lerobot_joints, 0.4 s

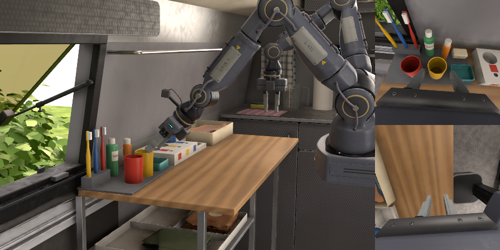R joints 28 16 25 113 -33 56 -74, 392 -284 982, 0 0 -100, -100 0 0, 30. L joints 4 39 -14 99 -25 -7 7, 626 308 930, 71 0 -71, 0 -100 0, 64. Torso joints 540. Base. Camera 6 1689 1239, 35 -92 -16, -94 -35 0
{"right_j1.pos": 28.4, "right_j2.pos": 15.9, "right_j3.pos": 25.5, "right_j4.pos": 113.2, "right_j5.pos": -33.1, "right_j6.pos": 55.7, "right_j7.pos": -74.1, "right_grip.pos": 28, "left_j1.pos": 3.8, "left_j2.pos": 39.0, "left_j3.pos": -13.9, "left_j4.pos": 99.5, "left_j5.pos": -25.0, "left_j6.pos": -6.6, "left_j7.pos": 6.9, "left_grip.pos": 58, "t1.pos": 540.3, "forward.pos": 0.0, "left.pos": 0.0, "turn_left.pos": 0.0}

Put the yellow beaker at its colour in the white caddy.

{"right_j1.pos": 28.4, "right_j2.pos": 15.9, "right_j3.pos": 25.5, "right_j4.pos": 113.2, "right_j5.pos": -33.1, "right_j6.pos": 55.7, "right_j7.pos": -74.1, "right_grip.pos": 28, "left_j1.pos": 4.9, "left_j2.pos": 42.5, "left_j3.pos": -13.2, "left_j4.pos": 96.4, "left_j5.pos": -25.1, "left_j6.pos": -7.2, "left_j7.pos": 6.9, "left_grip.pos": 58, "t1.pos": 540.3, "forward.pos": 0.0, "left.pos": -0.2, "turn_left.pos": 0.0}
